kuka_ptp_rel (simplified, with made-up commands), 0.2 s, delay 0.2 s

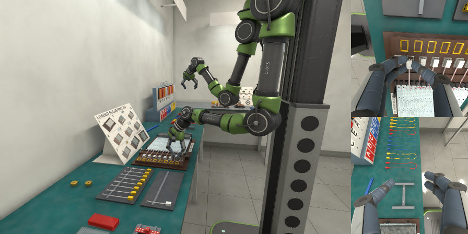R joints 35 9 127 0 -87 126, 446 -562 370, -1 -63 -78, -100 -7 7, 62, tips 0 -40 146, 12 39 146, -12 39 147. L joints -33 -6 97 -23 -57 -142, 438 28 56, 0 0 -100, 100 -5 0, 7, tips 0 12 145, 12 -12 146, -12 -11 147. Torso joints 749. Base. Camera 258 905 481, 20 -95 -24, -98 -20 0

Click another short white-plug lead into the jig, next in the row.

R: GRIP(62.2)
L: PTP_REL {A1 -0.08, A2 0.16, A3 -0.74, A4 -0.20, A5 0.51, A6 0.35}
L: GRIP(0.0)
